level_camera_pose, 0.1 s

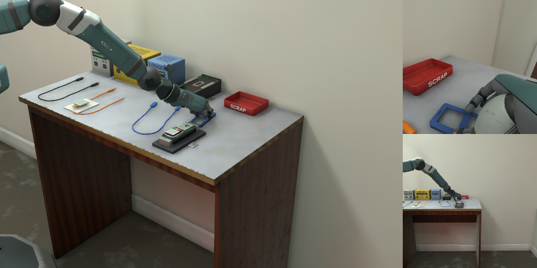R 6 720 1494, 28 80 53, 89 -1 -46, 18, tips 16 25 124, 16 70 125, 6 45 62. Base. Camera 1538, 0 47 88, 100 0 0
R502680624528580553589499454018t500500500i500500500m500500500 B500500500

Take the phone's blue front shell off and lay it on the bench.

R502680623528580553589500454002t499507499i500493499m500500503
